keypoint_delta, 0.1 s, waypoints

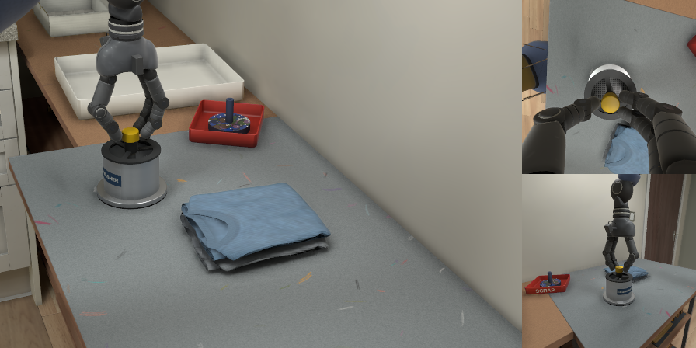R -211 641 1336, 0 100 0, 83 0 56, 31, tips 0 -27 177, 15 26 178, -15 26 178. Camera 776, 2 48 88, 100 -5 0

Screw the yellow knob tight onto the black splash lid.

R499500499509500509493499492t500507500i500495500m500493500
